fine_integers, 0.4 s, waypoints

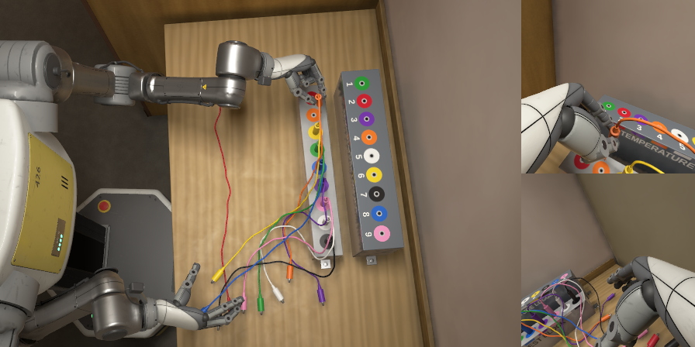R 407 -112 213, 54 67 -50, 78 -63 0, 104, tips 9 -10 133, 25 112 135, 7 113 135, -11 113 131. L 627 339 209, 53 -48 -70, -70 -72 -4, 1, tips 17 -38 133, 23 -63 137, 7 -48 68, -11 -46 60. Base. Camera 512 -169 1460, -1 24 -97, 100 2 -1
40735,-11227,21261,-21711,-10377,-12464,10370,876,-998,13307,2489,11230,13490,652,11273,13533,-1138,11313,13133,62741,33947,20897,24780,-10287,10589,111,1659,-3830,13349,2273,-6280,13686,723,-4843,6778,-1119,-4634,5998,0,0,0

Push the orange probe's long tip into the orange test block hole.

40718,-11233,21262,-21707,-10367,-12457,10370,876,-993,13308,2491,11222,13493,655,11266,13535,-1140,11305,13136,62726,33918,20173,24982,-10332,10175,0,2248,-5068,12957,1856,-4814,13155,718,-4818,6792,-1116,-4578,6023,-5,2,2
